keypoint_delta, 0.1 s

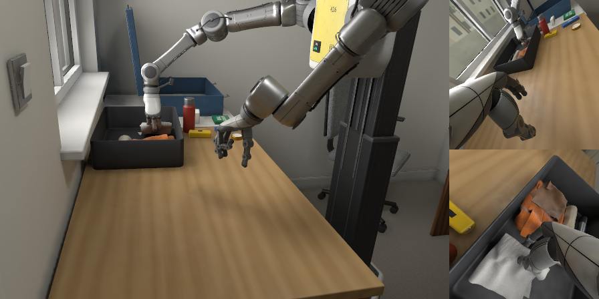R -273 494 1523, -8 89 45, 17 46 -87, 0, tips 18 46 133, 26 62 135, 7 61 135, -11 47 60. L 46 399 972, 0 100 0, 74 0 -67, 69, tips 12 -8 134, 26 -93 135, 7 -94 136, -11 -44 71. Base. Camera 551, 2 36 93, 100 -5 0

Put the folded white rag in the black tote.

R503509488499498503498498504t502523489i497487495m499487493r500500500 L500500500503500497497500503t501500500i500500500m500500500r500500500 B500500500
